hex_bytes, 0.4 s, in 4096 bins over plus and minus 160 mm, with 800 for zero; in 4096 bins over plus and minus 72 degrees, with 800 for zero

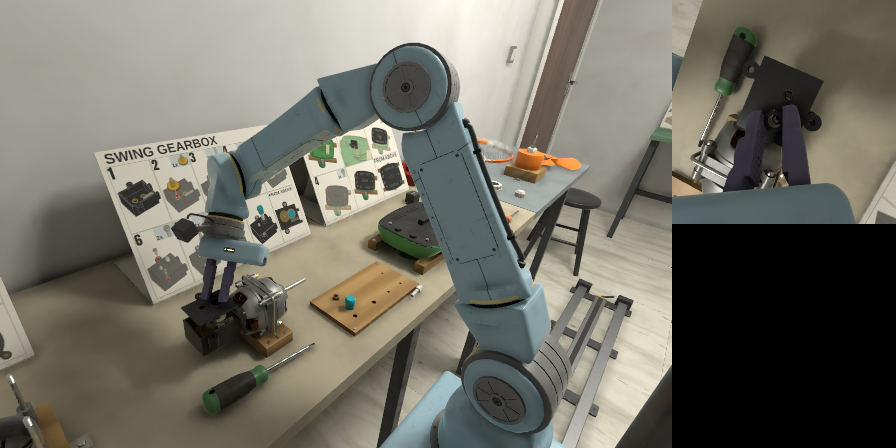R -172 396 486, -9 79 -60, -99 -1 15, 16. Base. Camera 509, 3 47 88, 100 -7 0

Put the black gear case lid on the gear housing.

7B2805863800800800FFF800800800
